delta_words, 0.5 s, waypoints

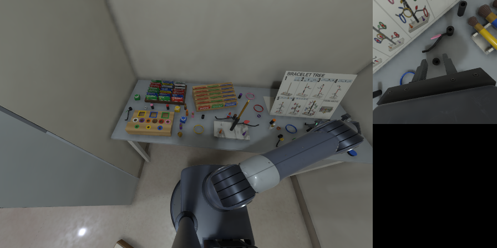R 829 688 415, 29 80 52, 88 0 -48, 41. Base. Camera 742, 0 84 54, 100 0 0

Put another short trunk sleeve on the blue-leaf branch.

R down 30 B500500500
